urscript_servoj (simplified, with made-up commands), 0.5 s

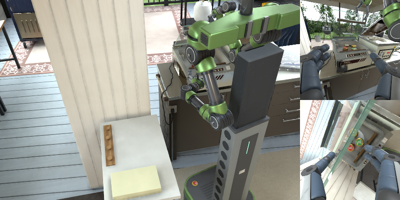R joints 10 35 114 18 -93 155, 667 -297 1375, 34 -9 -94, -88 -37 -28, 72, tips 0 -46 146, 12 43 147, -12 43 146. L joints 3 -42 131 90 -78 -1, 341 40 1230, 82 -57 0, -57 -82 0, 100, tips 0 59 145, 12 -57 147, -12 -58 147. Torso joints 831. Base. Camera -1020 975 2336, 72 -30 -63, -42 -91 -5
right: servoj([0.1790, 0.6065, 1.9964, 0.3157, -1.6239, 2.7021])
right: rq_move(110)
right: set_thumb([0.000, -0.046, 0.146])
right: set_index([0.012, 0.043, 0.147])
right: set_middle([-0.012, 0.043, 0.146])
left: servoj([0.0499, -0.7376, 2.2926, 1.5744, -1.3606, -0.0167])
left: rq_move(53)
left: set_thumb([0.000, 0.059, 0.145])
left: set_index([0.012, -0.057, 0.147])
left: set_middle([-0.012, -0.058, 0.147])
set_torso([0.831])
set_base([0.000, 0.000, 0.0000])

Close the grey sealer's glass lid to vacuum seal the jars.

right: servoj([0.1586, 0.2521, 2.2073, 0.3008, -1.4935, 2.6688])
right: rq_move(115)
right: set_thumb([0.000, -0.042, 0.145])
left: servoj([0.0507, -0.7342, 2.2917, 1.5740, -1.3613, -0.0135])
left: rq_move(52)
left: set_thumb([0.000, 0.060, 0.145])
left: set_index([0.012, -0.058, 0.147])
set_base([0.000, 0.000, 0.0002])
